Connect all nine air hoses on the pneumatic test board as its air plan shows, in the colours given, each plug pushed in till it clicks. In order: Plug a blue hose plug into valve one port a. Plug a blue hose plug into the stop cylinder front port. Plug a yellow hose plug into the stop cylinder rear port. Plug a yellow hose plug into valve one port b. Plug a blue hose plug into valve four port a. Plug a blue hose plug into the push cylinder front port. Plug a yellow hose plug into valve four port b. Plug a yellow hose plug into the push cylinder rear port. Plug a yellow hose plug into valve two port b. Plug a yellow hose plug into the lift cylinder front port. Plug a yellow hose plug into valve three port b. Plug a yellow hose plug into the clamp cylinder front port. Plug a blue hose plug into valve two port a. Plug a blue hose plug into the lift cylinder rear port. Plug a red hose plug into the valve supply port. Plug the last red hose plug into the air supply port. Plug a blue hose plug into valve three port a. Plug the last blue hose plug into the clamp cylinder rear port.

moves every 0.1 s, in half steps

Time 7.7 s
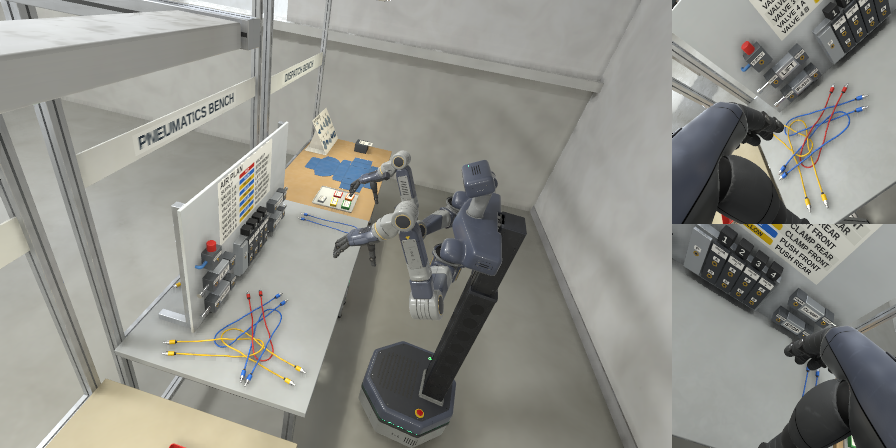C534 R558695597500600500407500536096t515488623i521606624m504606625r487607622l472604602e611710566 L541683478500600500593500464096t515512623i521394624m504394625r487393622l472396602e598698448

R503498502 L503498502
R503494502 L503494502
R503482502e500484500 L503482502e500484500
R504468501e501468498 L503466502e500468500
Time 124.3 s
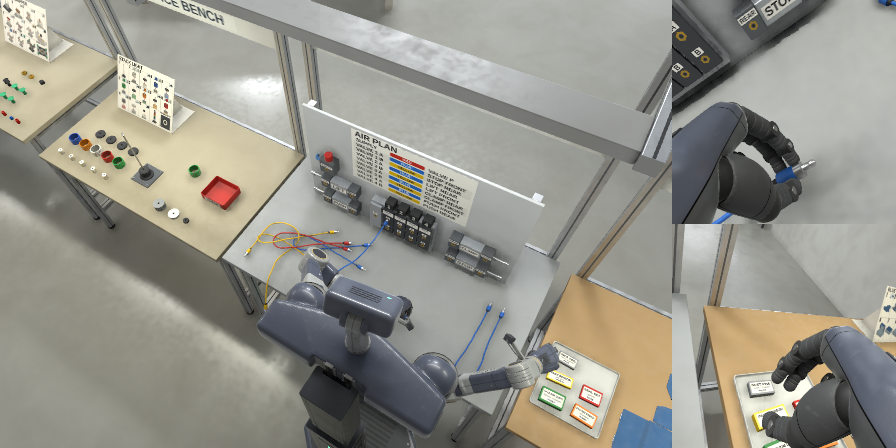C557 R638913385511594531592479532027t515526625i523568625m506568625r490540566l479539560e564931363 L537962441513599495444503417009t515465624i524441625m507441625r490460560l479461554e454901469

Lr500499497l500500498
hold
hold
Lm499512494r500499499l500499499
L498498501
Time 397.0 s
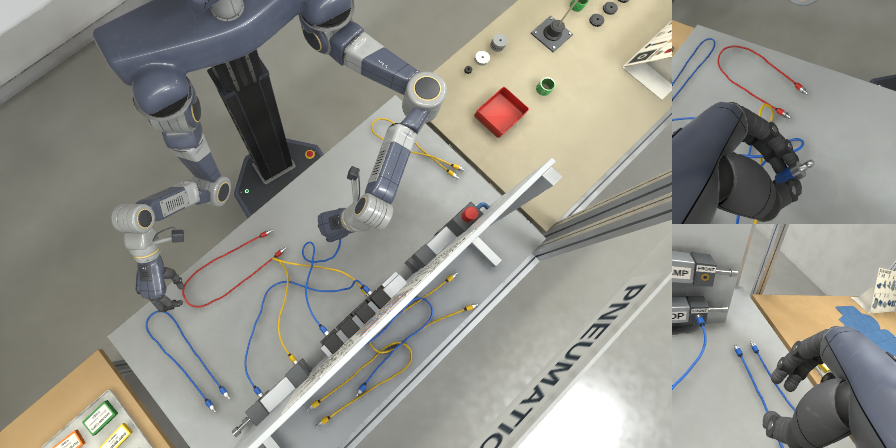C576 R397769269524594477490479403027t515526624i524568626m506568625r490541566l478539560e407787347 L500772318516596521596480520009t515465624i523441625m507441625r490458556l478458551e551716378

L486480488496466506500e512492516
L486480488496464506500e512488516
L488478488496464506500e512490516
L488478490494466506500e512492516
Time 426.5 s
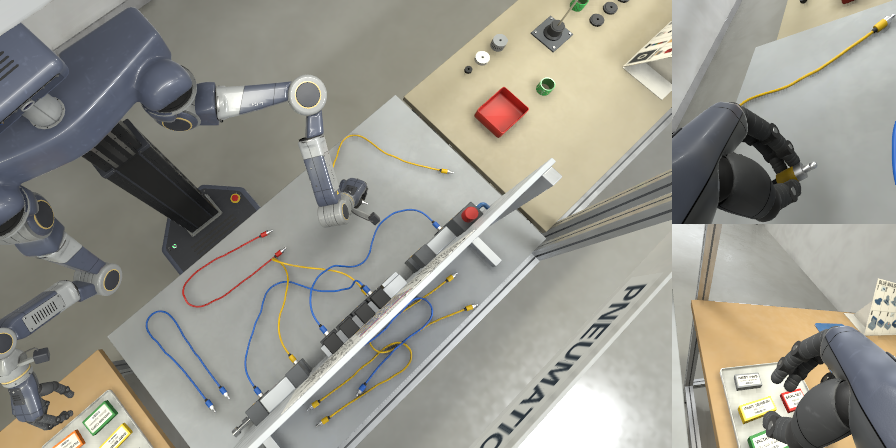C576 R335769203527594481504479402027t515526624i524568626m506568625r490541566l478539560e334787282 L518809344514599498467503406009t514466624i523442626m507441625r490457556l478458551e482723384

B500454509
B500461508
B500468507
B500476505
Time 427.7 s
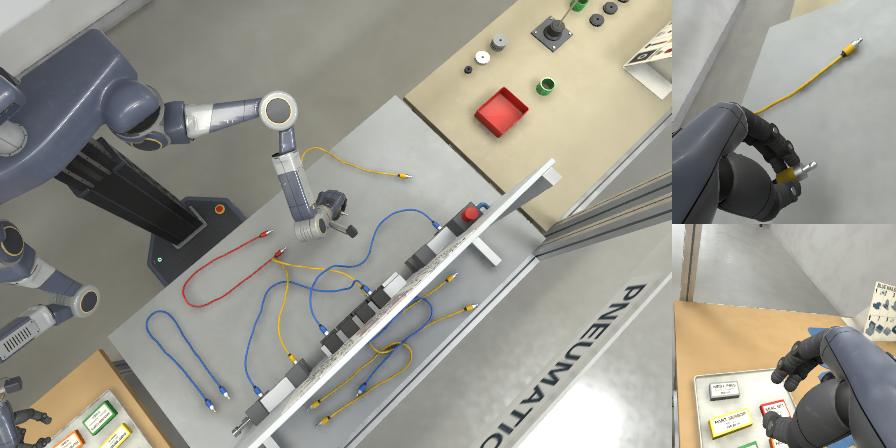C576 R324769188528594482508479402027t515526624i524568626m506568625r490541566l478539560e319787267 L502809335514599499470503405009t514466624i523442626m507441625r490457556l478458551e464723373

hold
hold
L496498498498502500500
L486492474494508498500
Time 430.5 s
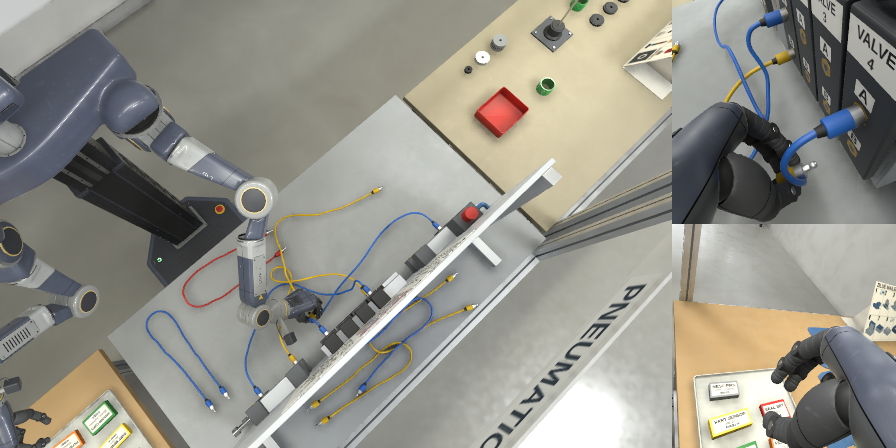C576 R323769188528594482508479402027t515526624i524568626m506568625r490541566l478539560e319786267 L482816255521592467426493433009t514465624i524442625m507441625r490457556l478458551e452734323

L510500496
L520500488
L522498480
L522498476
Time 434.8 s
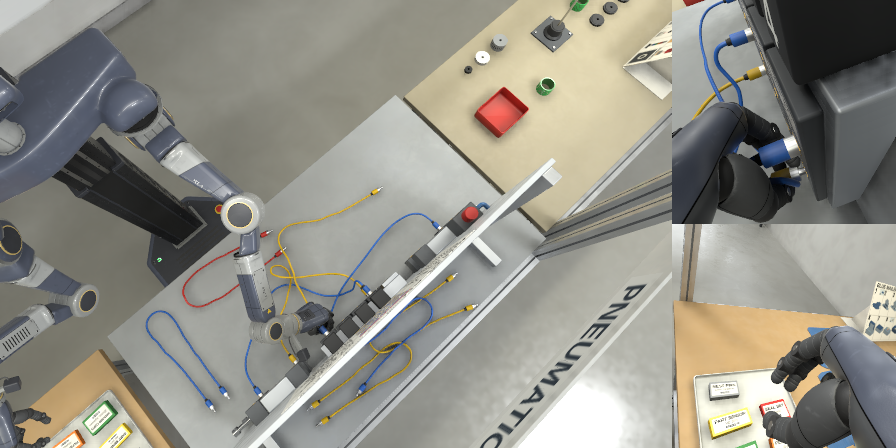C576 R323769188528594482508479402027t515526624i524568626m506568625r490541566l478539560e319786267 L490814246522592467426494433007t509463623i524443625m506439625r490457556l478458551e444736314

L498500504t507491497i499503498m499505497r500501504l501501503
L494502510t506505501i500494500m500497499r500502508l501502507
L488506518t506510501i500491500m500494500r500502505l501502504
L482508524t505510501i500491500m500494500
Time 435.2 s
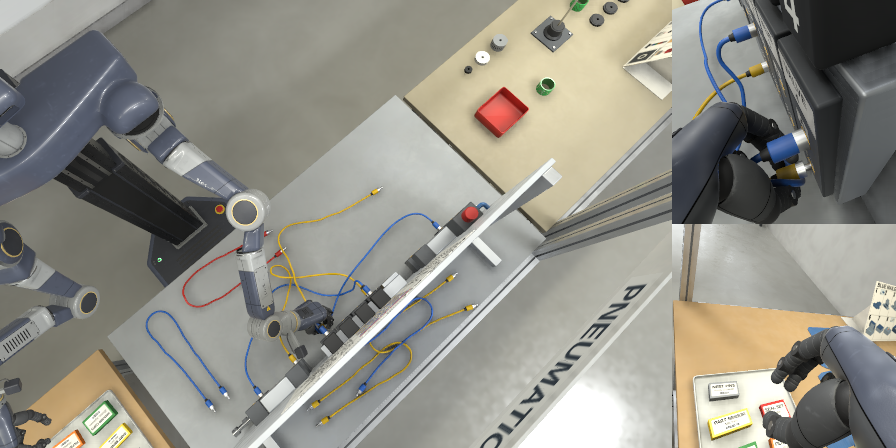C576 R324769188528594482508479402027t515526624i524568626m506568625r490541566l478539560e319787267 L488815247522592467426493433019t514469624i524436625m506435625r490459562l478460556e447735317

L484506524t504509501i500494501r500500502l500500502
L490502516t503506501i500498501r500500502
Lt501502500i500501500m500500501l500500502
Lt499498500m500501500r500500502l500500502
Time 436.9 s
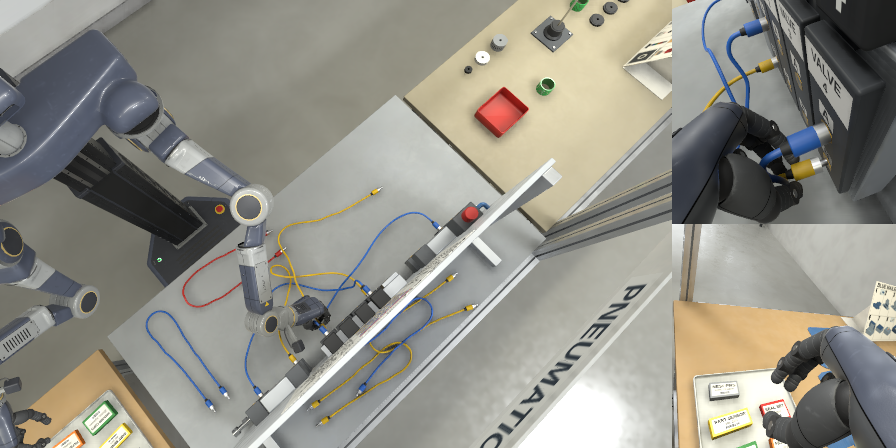C576 R324769188528594482508479402027t515526624i524568626m506568625r490541566l478539560e319787267 L487816250522592467426493433010t515468624i524439625m506447626r490459566l479461560e449735319

Lm500505500
Li499501500m500501499
Lt502487497i499505499m500505497r500500499l500499498
Lt502482495i499508498m499507496r500500497l501500497
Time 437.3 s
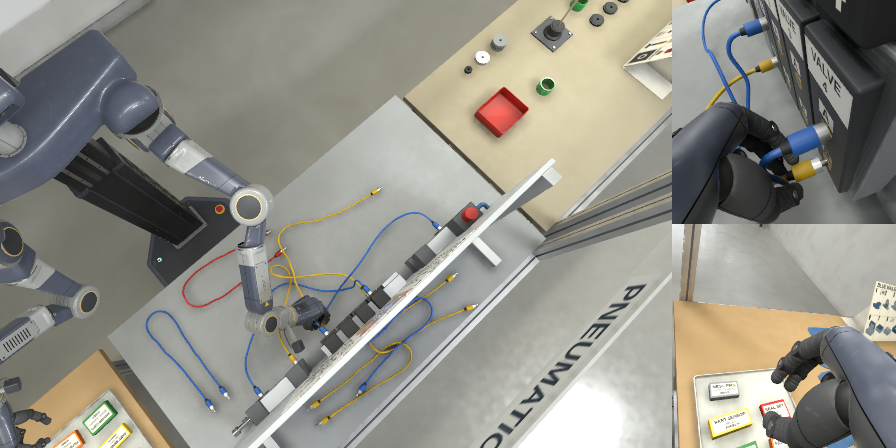C576 R324769188528594482508479402027t515526624i524568626m506568625r490541566l478539560e319787267 L487816250522592467426493433009t515468624i523440625m506448626r490459566l479461560e449735319

L500498498m499508496
L502496496t502481494i499507498m499510495r500500497l501500497
L506494492t503478492i498509497m499512494r500500497
L512496486t504476490i498511496m499513493l500500497
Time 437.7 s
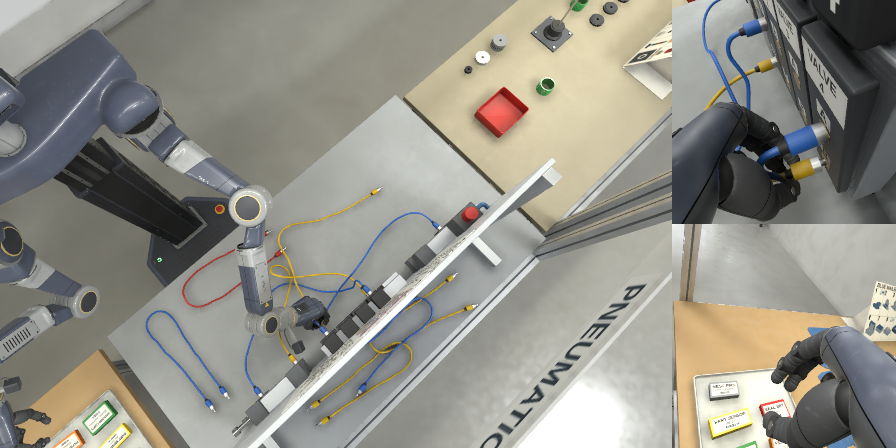C576 R323769188528594482508479402027t515526624i524568626m506568625r490541566l478539560e319787267 L487815250521592467426493433005t513465624i524441625m506448626r490460562l479461556e448735318

L518498480t505473489i498512495m499515492r500500497l500500498
L522496478t507471487i498514494m500516491l500500498
L518496482t507470486r500499497l500499498
L516494484m499516491l500499498
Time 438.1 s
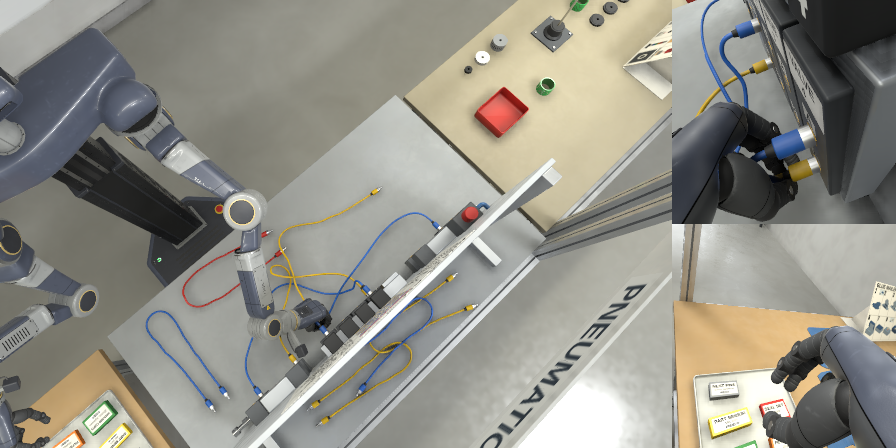C576 R323768188528594482508479403027t515526624i524568626m506568625r490541566l478539560e320787267 L488816248521593468426493433002t511463623i524443624m506450625r490460559l479461554e446737316

Lt507470486i497513495r500499498
Lr500499498l500499499
L514494486m498516491l500499499
L508494494r499499499
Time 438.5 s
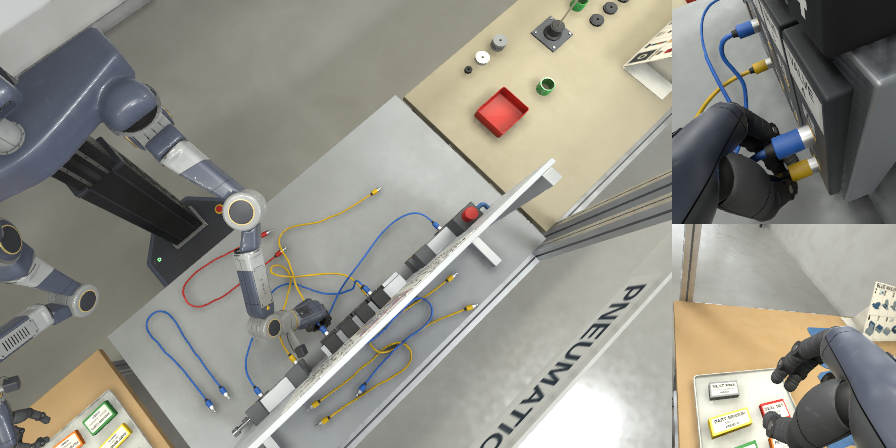C576 R323768189528594482508479403027t515526624i524568626m506568625r490541566l478539560e320787267 L488816248521592468426493433002t511463623i523443624m506449625r490458556l478459552e446737316

L500494502
L496496506t507470486i498514494r500499499l500499500
L492496508
Le504492504
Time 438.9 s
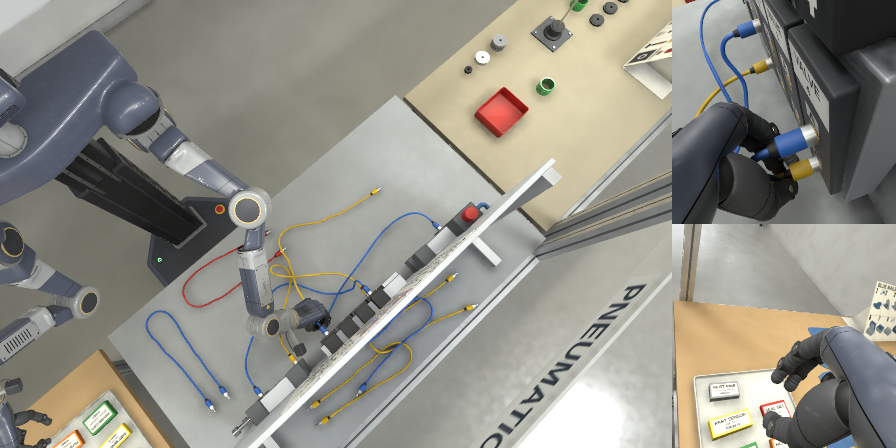C576 R324769187528594482508479402027t515526624i524568626m506568625r490541566l478539560e320787267 L488816248522592467426493433002t512463623i523442625m506450625r490458556l478458551e448736318

L494496508m498517490
L494496506
hold
Lt506470487m498516491
Lt505479492i498509496m499508494r500501502l501501501
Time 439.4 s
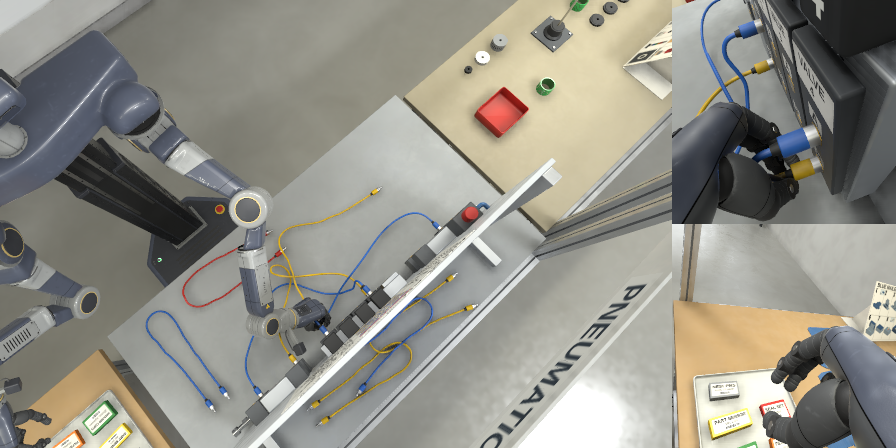C576 R324769188528594482508479402027t515526624i524568626m506568625r490541566l478539560e319787267 L488815249522592467426493433002t513463623i523442625m507450625r490457556l478458551e448735318

Lt503497499i500498500m500493500r500502506l501501503
Lt502510501i500491501m500485500r500503507l501503506
Lt501513501i500491501m499483500r500501507l501502507
Lt500513501i500492500m499486500l500501505
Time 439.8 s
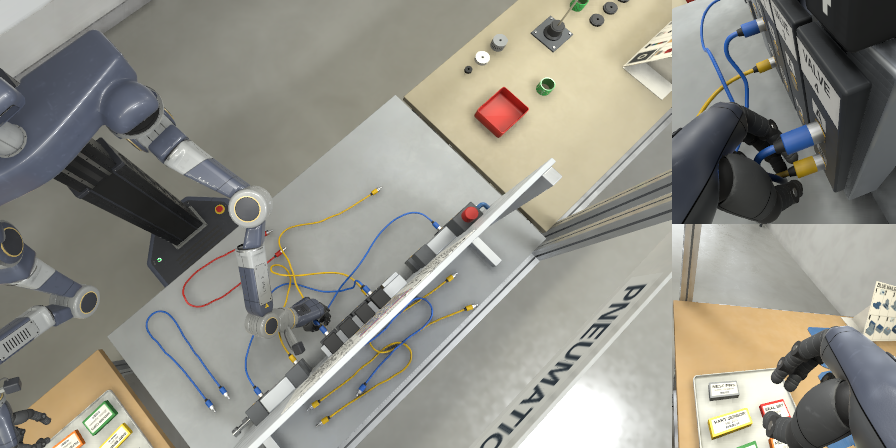C576 R323769188528594482508479402027t515526624i524568626m506568625r490541566l478539560e319787267 L487815249522592467426493433019t515470624i523435626m507437625r490460563l479461557e448735318

Lt500506500i500497500m500495500r500499503l500500502
Lt500501500r500500502l500500501
L498496504t500498500
L490476514
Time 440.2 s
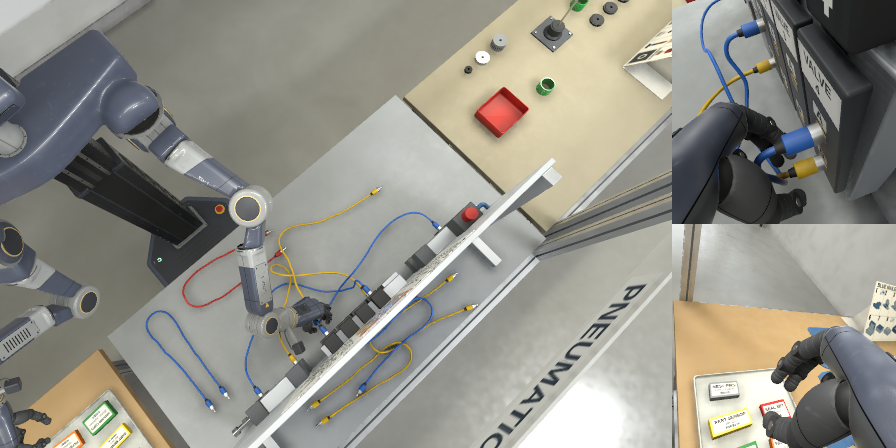C576 R324769188528594482508479402027t515526624i524568626m506568625r490541566l478539560e319787267 L487815249521592467426493433029t515475624i523432626m506432625r490460566l479461559e449735319

L482452524
L472434536e532456534
L464424544502500502500e532450538
L458420546504502504500e528452538
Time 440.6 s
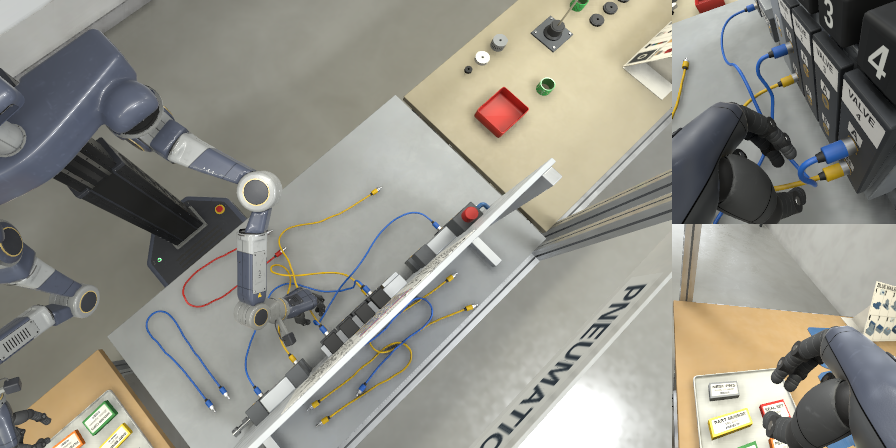C576 R324769188528594482508479402027t515526624i524568626m506568625r490541566l478539560e319786267 L481802256521592467426493433027t515474625i523432626m506432625r490460566l479461559e456726327

L456424548506502504500e524454540
L462428558508504504500e522452542
Re502500496 L474436570510508504500e522452554
L494448582512512502500e522454570
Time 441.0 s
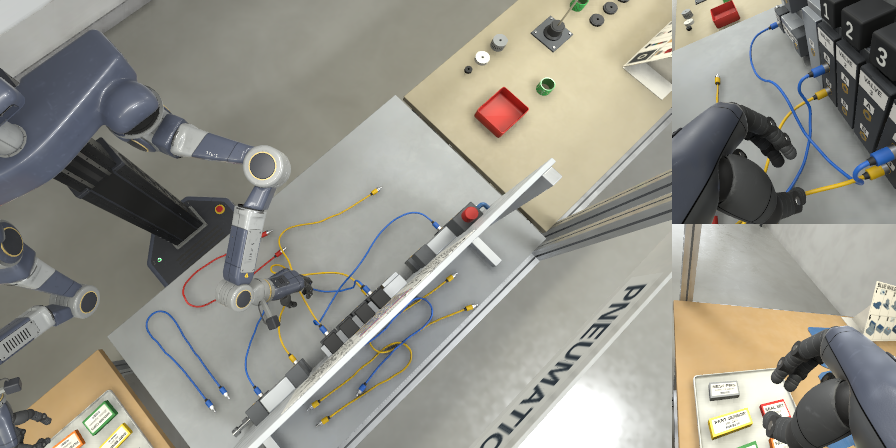C576 R324769188528594482508479402027t515526624i524568626m506568625r490541566l478539560e320787267 L474786269518594471423495436027t515474625i523432626m506432625r490460566l479461559e461715337

L509460592514516500500e518458576
L519470596516516498500e514462582
L523474596516516498500e508460584
L523476594514516498500
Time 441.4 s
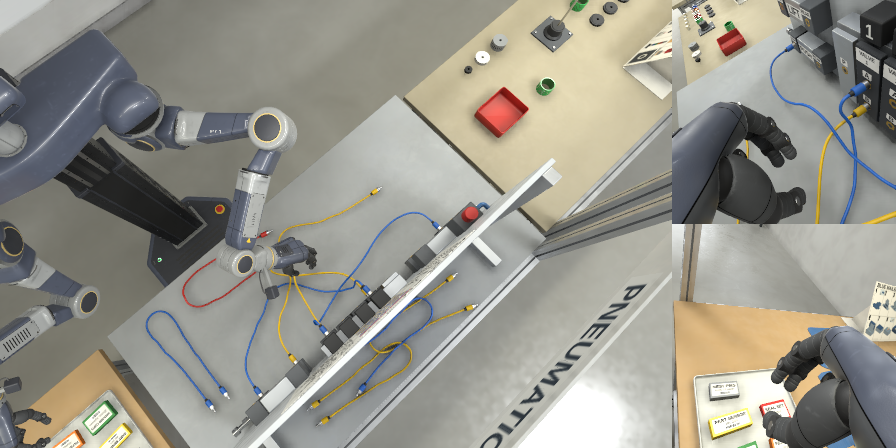C576 R324769188528594482508479402027t515526624i524568626m506568625r490541566l478539560e320787267 L476780286516596478417502444027t515474625i523432626m506432625r490460566l479461559e464706355

L523474594514516496500
L523474594514516496500e491484594
L523476596514514496500e487506606
L523476596512514496500e477506606
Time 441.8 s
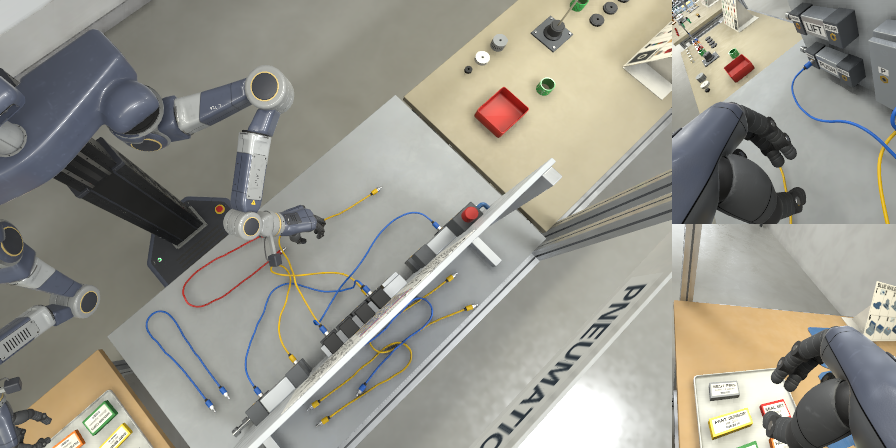C576 R324769188528594482508479402027t515526624i524568626m506568625r490541566l478539560e320787267 L482774310517598487410510457027t515474625i523432626m506432625r490460566l479461559e462702377

L523476594510514496500
L523474594510514494500e455484600
L523474594512512494500e449494598
L521474594512512494500
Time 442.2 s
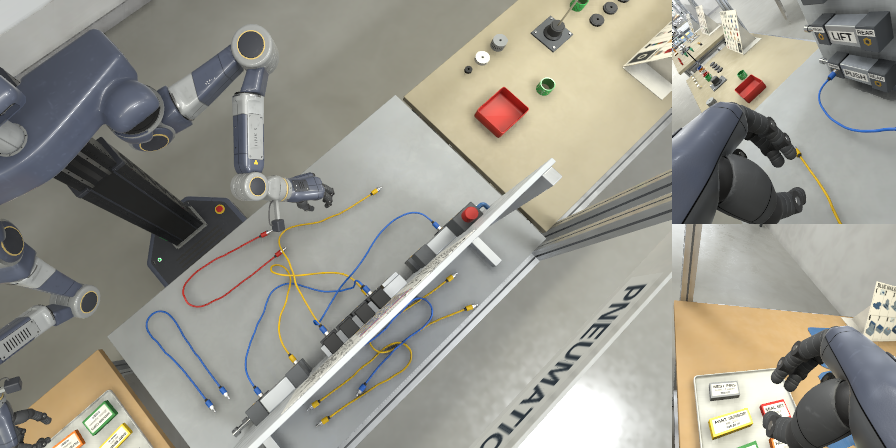C576 R324769188528594482508479402027t515526624i524568626m506568625r490541566l478539560e320787267 L488769331520598494407517467027t515474625i523432626m506432625r490460566l479461559e453700400

L519478588510512494500
L510486554506508496500
L502494518
hold
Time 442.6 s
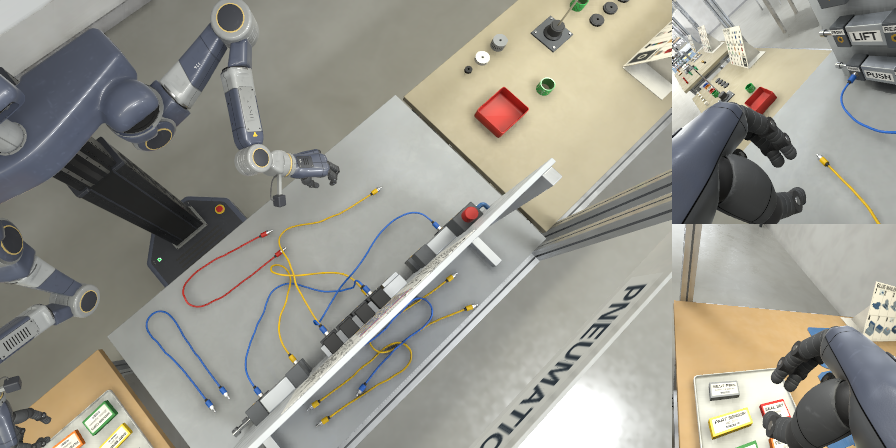C576 R324768188528594482508479402027t515526624i524568626m506568625r490541566l478539560e320787267 L491766343522597497406521474027t515474625i523432626m506432625r490460566l479461559e443697412

hold
hold
hold
hold
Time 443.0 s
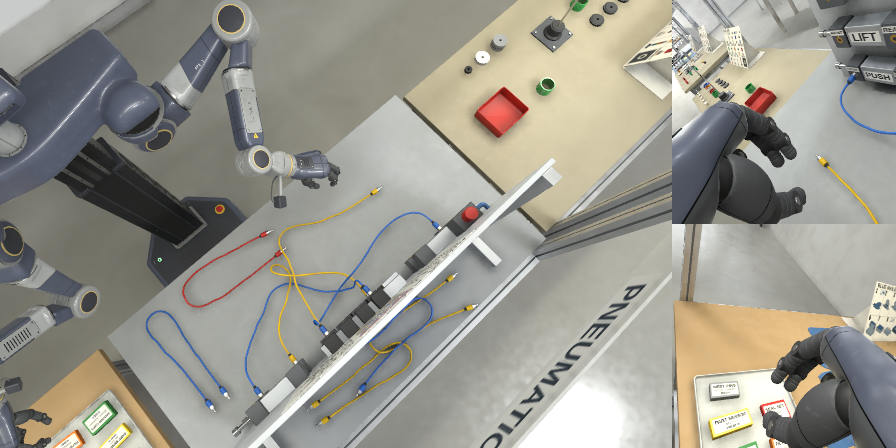C576 R324769188528594482508479402027t515526624i524568626m506568625r490541566l478539560e320787267 L491766343522597497406521474027t515474625i523432626m506432625r490460566l479461559e443697411

L498498504
hold
hold
hold
hold
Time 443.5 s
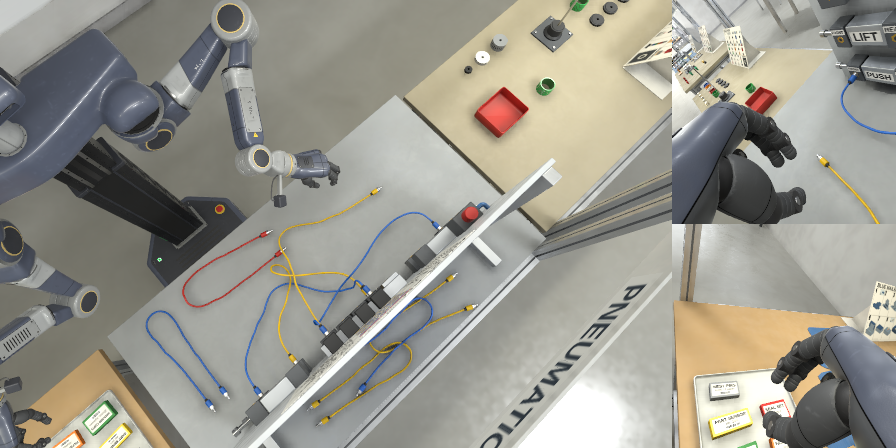C576 R324769188528594482508479402027t515526624i524568626m506568625r490541566l478539560e320787267 L491766343522597497406521474027t515474625i523432626m506432625r490460566l479461559e443697412

Le502528508
Le502550514
Le502544508
hold
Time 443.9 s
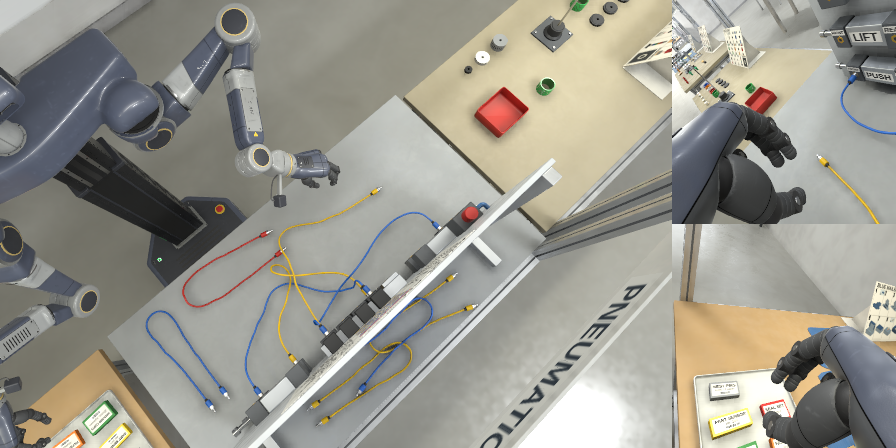C576 R324769188528594482508479402027t515526624i524568626m506568625r490541566l478539560e320787267 L491766343522597497406521474027t515474625i523432626m506432625r490460566l479461559e443704414

hold
hold
hold
B499503500
B498509500
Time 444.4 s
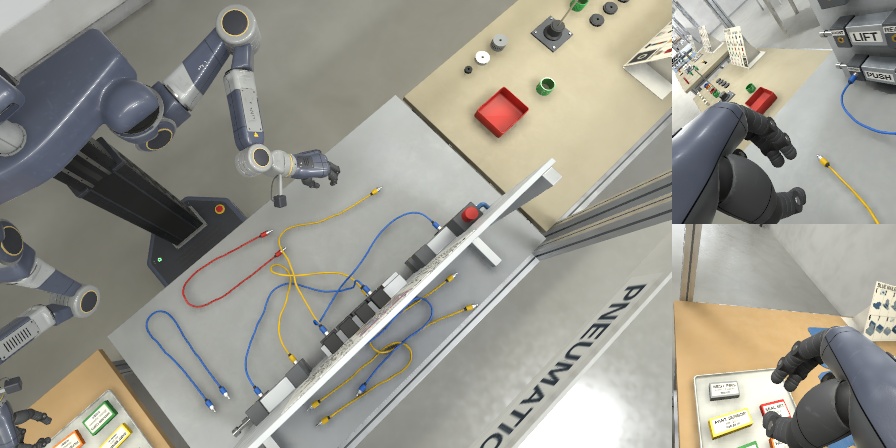C576 R324769188528594482508479402027t515526624i524568626m506568625r490541566l478539560e320787267 L491766343522597497406521474027t515474625i523432626m506432625r490460566l479461559e443705414

B497516500
B495522500
B494529500
B492535500
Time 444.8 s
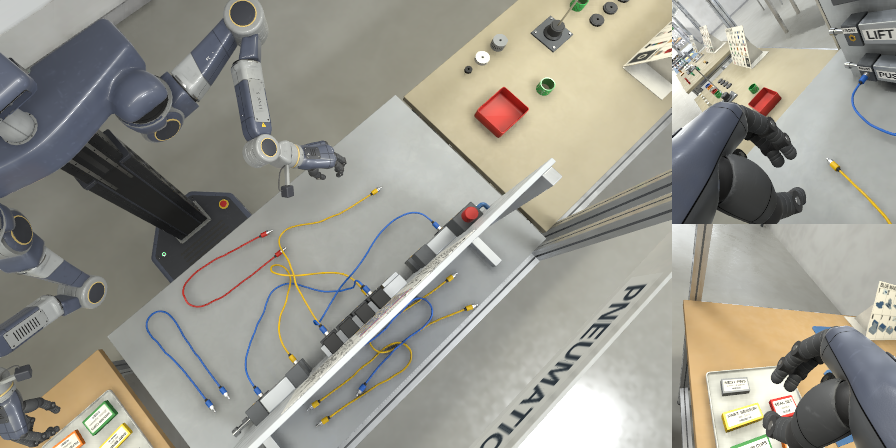C576 R328769194528594482508479402027t515526624i524568626m506568625r490541566l478539560e325787275 L495765349522597498406521474027t515474625i523432626m506432625r490460566l479461559e449705422

B491540500
B490544500
B490549500
B488553499
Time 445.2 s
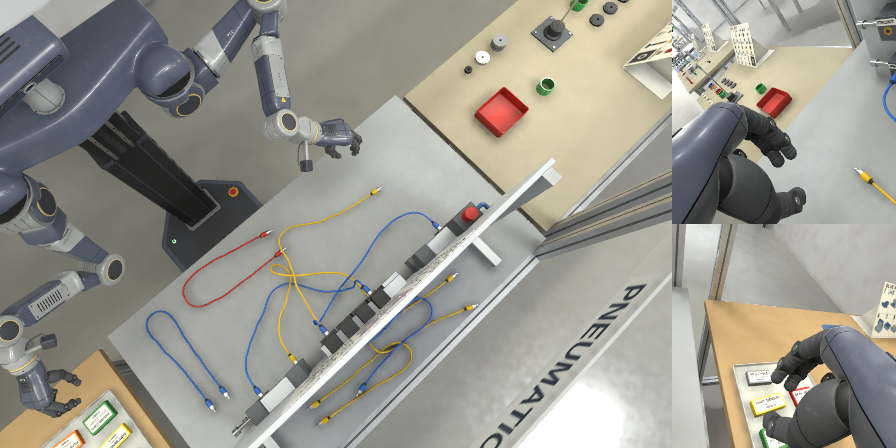C576 R340769212528594482508479402027t515526624i524568626m506568625r490541566l478539560e337787291 L508765367522597497406521474027t515474625i523432626m506432625r490460566l479461559e460705438

B487557499
B487561500
B486564500
B486565500
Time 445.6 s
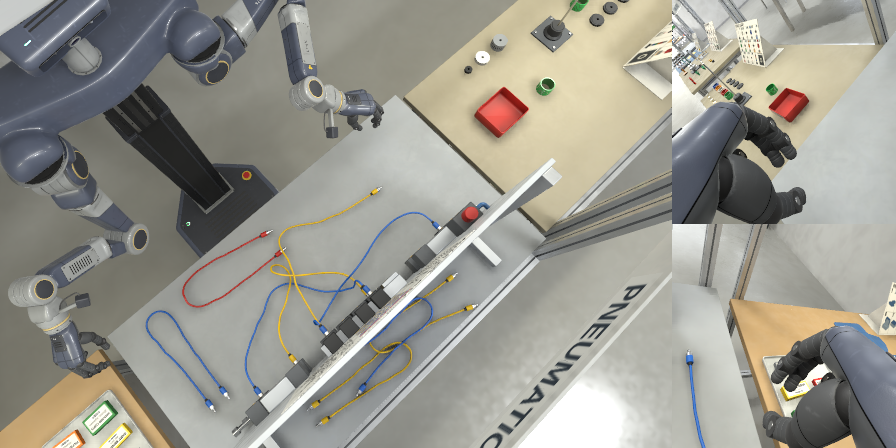C576 R356769234528594482507479402027t515526624i524568626m506568625r490541566l478539560e352787313 L523765389522597497406521474027t515474625i523432626m506432625r490460566l479461559e476705460

B485566500
B485567500
B485567500
B486567500
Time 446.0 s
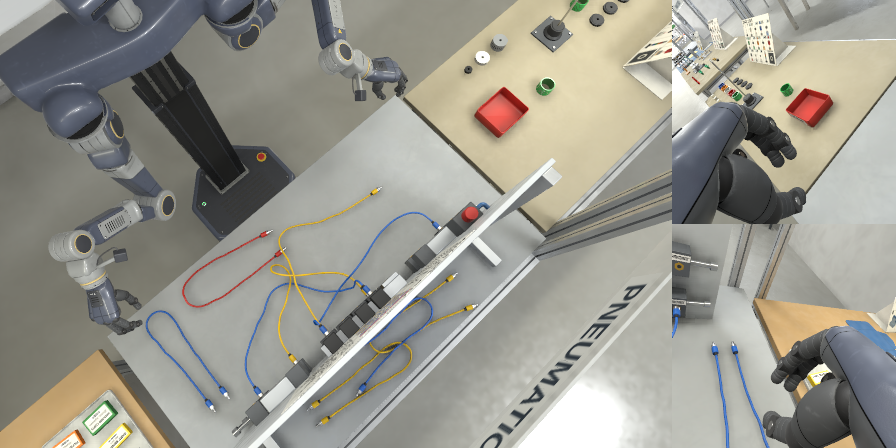C576 R373769259528594482507479402027t515526624i524568626m506568625r490541566l478539560e370787338 L541766414522597497406521474027t515474625i523432626m506432625r490460566l479461559e493705485

B486566500
B486564499
B486561499
B487559500
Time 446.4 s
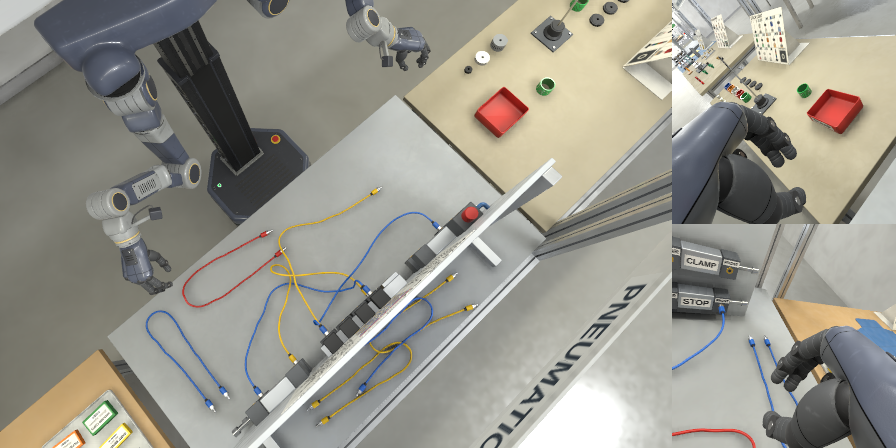C576 R390768283527594482507479402027t515526624i524568626m506568625r490541566l478539560e386787362 L558766437522598497406520474027t515474625i523432626m506432625r490460566l479461559e510705508

B488555500
B489551500
B490546500
B491542500
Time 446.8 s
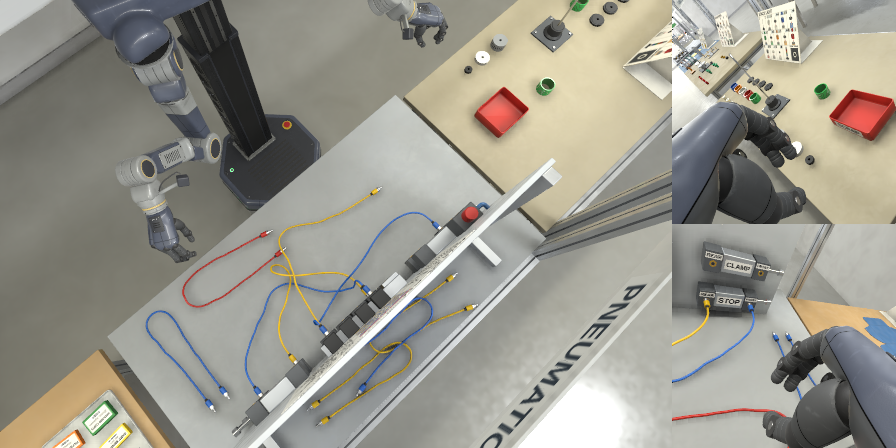C576 R404768302527594482507479402027t515526624i524568626m506568625r490541566l478539560e400787381 L572766456522598497406520474027t515474625i523432626m506432625r490460566l479461559e524705527

B492536500
B493530500
B494524500
B496518500
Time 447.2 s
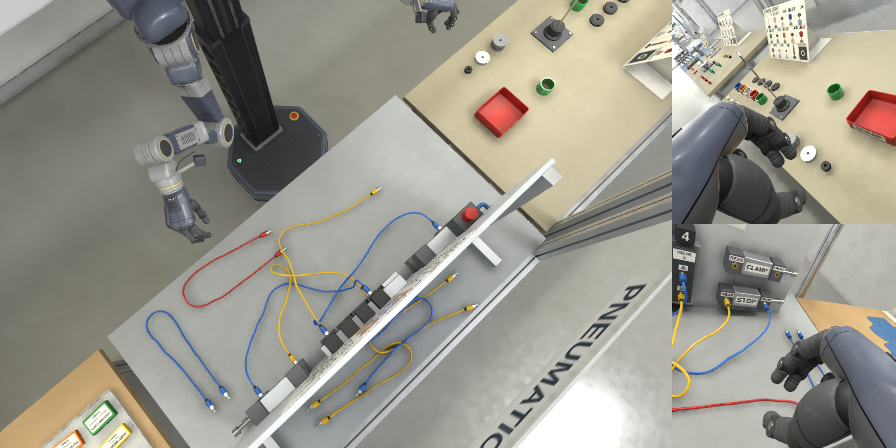C576 R412768314527594482507479402027t515526624i524568626m506568625r490541566l478539560e408787392 L580766468522598497406520474027t515474625i523432626m506432625r490460566l479461559e532705538

B498512500
hold
hold
hold
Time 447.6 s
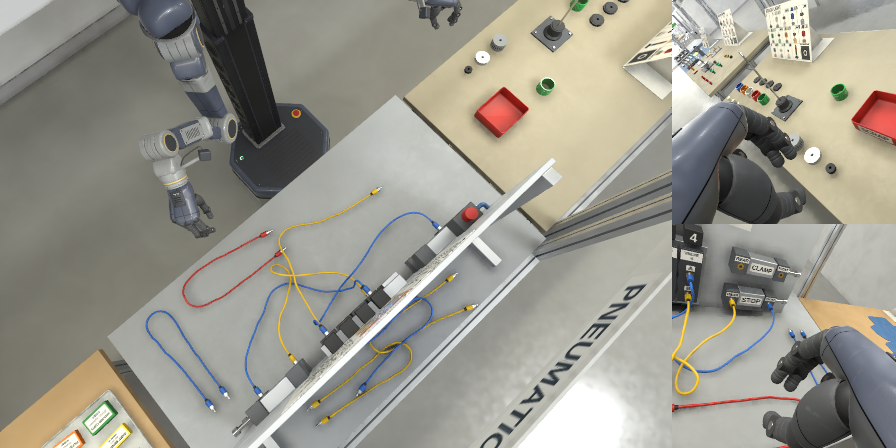C576 R414768316527594482507479402027t515526624i524568626m506568625r490541566l478539560e410787395 L582766470522598497406520474027t515474625i523432626m506432625r490460566l479461559e534705541

hold
hold
hold
hold
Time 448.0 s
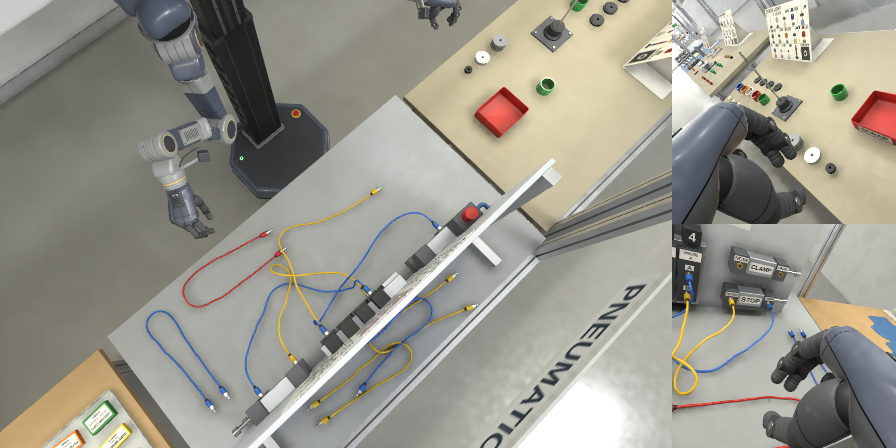C576 R413769316528594482507479402027t515526624i524568626m506568625r490541566l478539560e410787395 L581766470522597497406521474027t515474625i523432626m506432625r490460566l479461559e534705541

hold
hold
hold
R536514514502494502500
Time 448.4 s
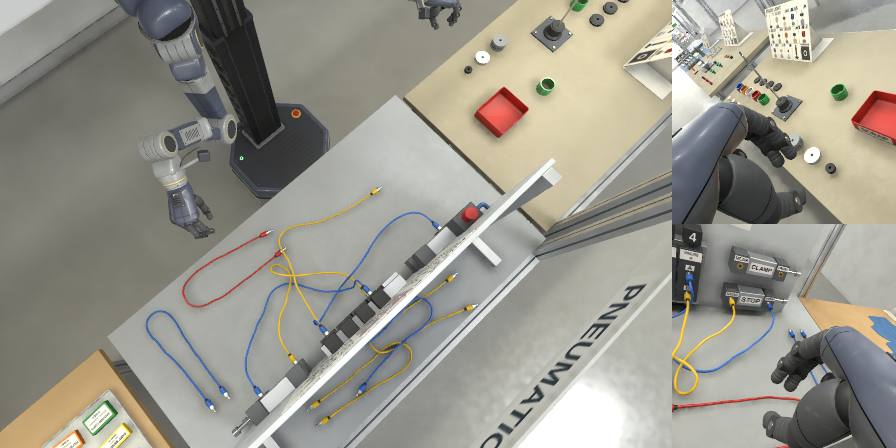C576 R414769316527594482507479402027t515526624i524568626m506568625r490541566l478539560e410787395 L581766470522597497406521474027t515474625i523432626m506432625r490460566l479461559e534705541

R578530528504488504500
R594536531504486504500
R592534531504486504500
R590534531504488502500
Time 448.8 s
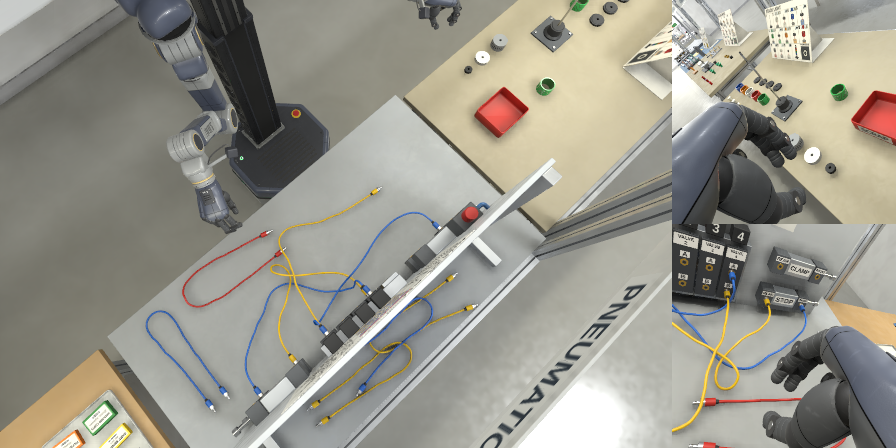C576 R432776322526596488517483403027t515526624i524568626m506568625r490541566l478539560e410789404 L581766470522597497406521474027t515474625i523432626m506432625r490460566l479461559e534705541

R590536531504490502500
R590536531504490502500
R590534531502488502500
R590534531502488504500
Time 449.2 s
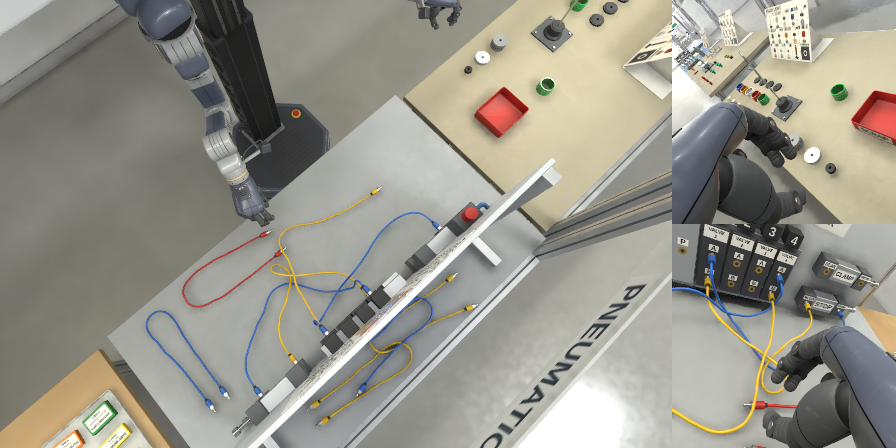C576 R453784329525597492526486404027t515526624i524568626m506568625r490541566l478539560e409790410 L581766470522597497406521474027t515474625i523432626m506432625r490460566l479461559e534705541

R590536531502488504500
R590534529502490502500
R590534529504490502500
R590534529504488504500
